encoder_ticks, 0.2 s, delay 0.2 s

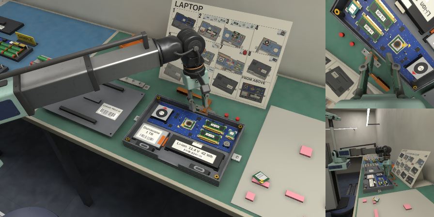R joints 44 93 166 166 -12 -89 -90, 599 -591 60, -10 -19 -98, -72 69 -6, 30. Torso joints 577. Base. Camera -59 -847 820, 58 35 -74, 46 -88 -6
2546,3105,166,166,1913,1032,1027,30,577,0,0,2048

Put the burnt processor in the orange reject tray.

2550,3095,122,122,1840,1179,594,30,577,0,0,2048
